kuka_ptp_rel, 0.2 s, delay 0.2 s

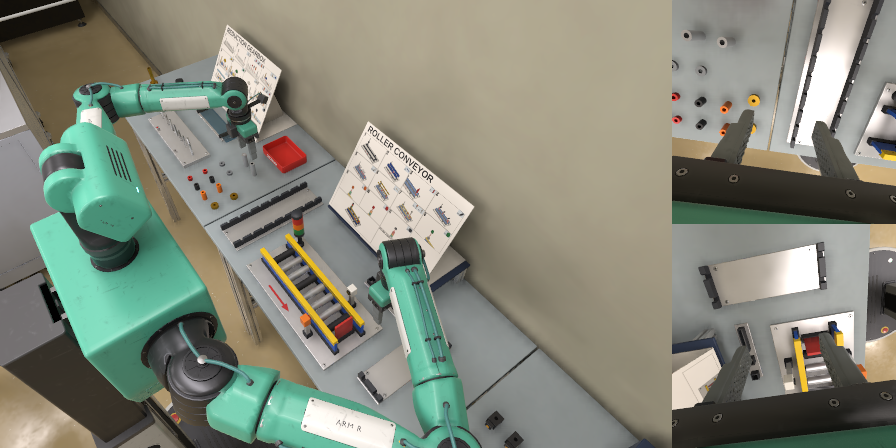R joints 79 56 -78 119 86 -95 -26, 497 -248 248, 0 1 -100, -100 1 0, 70. L joints 78 76 -80 107 86 -88 30, 520 460 229, 1 0 -100, -1 -100 0, 60. Torso joints 769. Base. Camera 79 -618 1217, 37 52 -77, 80 -60 -1

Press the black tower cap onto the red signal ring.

END
